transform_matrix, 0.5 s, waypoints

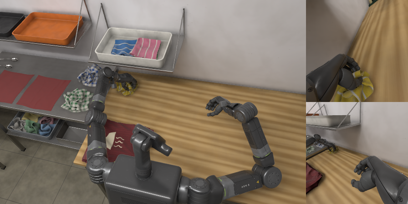R 480 -208 249, -9 61 -79, 97 23 7, 23, tips 15 28 124, 21 65 125, 4 66 125, -12 66 122, -28 68 109. L 726 322 34, 8 -10 -99, -60 79 -12, 23, tips 15 -29 124, 21 -66 125, 4 -67 125, -13 -65 122, -27 -67 109. Base. Camera -302 -249 1293, 58 24 -78, 27 -96 -10
right matrix: -0.219 0.972 -0.088 0.480 0.758 0.227 0.612 -0.208 0.614 0.068 -0.786 0.249; gripper: 0.023; thumb: 0.015 0.028 0.124; index: 0.021 0.065 0.125; middle: 0.004 0.066 0.125; ring: -0.012 0.066 0.122; little: -0.028 0.068 0.109
left matrix: -0.797 -0.600 0.077 0.726 -0.605 0.790 -0.098 0.322 -0.002 -0.125 -0.992 0.034; gripper: 0.023; thumb: 0.015 -0.029 0.124; index: 0.021 -0.066 0.125; middle: 0.004 -0.067 0.125; ring: -0.013 -0.065 0.122; little: -0.027 -0.067 0.109
base: 0.000 0.000 0.000

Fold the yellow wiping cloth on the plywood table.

right matrix: -0.220 0.972 -0.088 0.480 0.758 0.227 0.612 -0.208 0.614 0.068 -0.786 0.249; ring: -0.012 0.067 0.122
left gripper: 0.016; thumb: 0.015 -0.032 0.124; index: 0.021 -0.063 0.125; middle: 0.004 -0.063 0.124; ring: -0.013 -0.063 0.122; little: -0.028 -0.065 0.109
